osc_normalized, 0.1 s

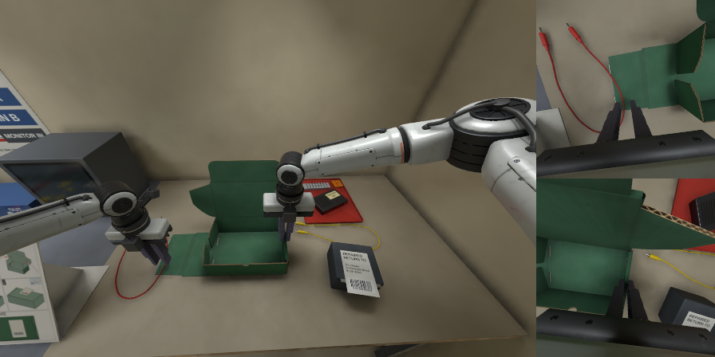R 464 -126 87, 0 0 -100, -16 -99 0, 9. L 477 252 48, 0 0 -100, -16 -99 0, 22. Base. Camera 152 -16 575, 77 -14 -62, -18 -98 0

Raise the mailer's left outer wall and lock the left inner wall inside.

[0.000, 0.000, 0.019, 0.000, 0.000, 0.000, 0.63, 0.008, 0.011, -0.042, 0.000, 0.000, 0.000, 0.70, 0.000, 0.000, 0.000]
